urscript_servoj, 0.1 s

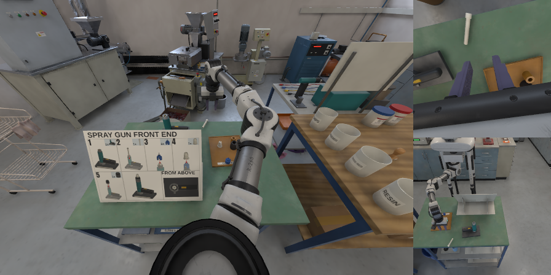R joints 28 99 -87 55 93 -92 23, 924 4 162, 10 1 -99, 9 -100 -1, 34. Torso joints 659. Base. Camera 251 3 593, 71 3 -70, 4 -100 0
servoj([0.4872, 1.7192, -1.5166, 0.9653, 1.6291, -1.6042, 0.3991])
rq_move(176)
set_torso([0.659])
set_base([0.000, 0.000, 0.0000])

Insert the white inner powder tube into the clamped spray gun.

servoj([0.4479, 1.6840, -1.5432, 0.9564, 1.5718, -1.5453, 0.5813])
